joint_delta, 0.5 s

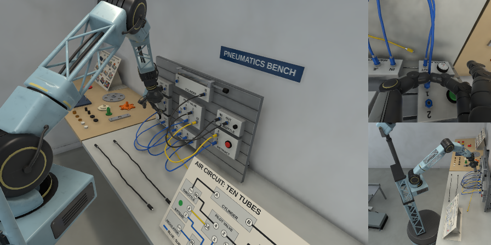R joints 10 52 19 87 -42 27 -27, 915 24 164, 36 -5 -93, 46 88 13, 0, tips 0 -11 160, 30 97 175, 0 8 162, -30 97 175. Torso joints 603. Base. Camera -202 -471 769, 84 25 -49, 31 -95 5

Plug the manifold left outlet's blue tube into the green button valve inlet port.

R501502499498500500499516t500490498i500528482m500510498r500528482 B500500500
